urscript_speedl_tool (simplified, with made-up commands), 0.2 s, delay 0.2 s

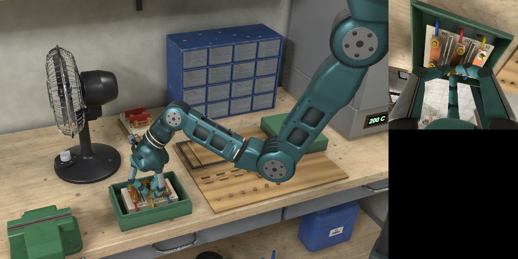R -102 759 905, 0 100 0, 99 0 14, 13, tips 0 -14 150, 12 7 149, -13 8 151. Base. Camera 833, 1 53 85, 100 -2 0

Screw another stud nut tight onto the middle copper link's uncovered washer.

speedl(in_tool([0.001, -0.002, 0.003, 0.01, -0.01, -2.18]), a=5)
rq_move(222)
set_thumb([0.000, -0.030, 0.018])
set_index([0.044, 0.025, 0.021])
set_middle([0.010, -0.002, 0.008])
set_base([0.000, 0.000, 0.00])
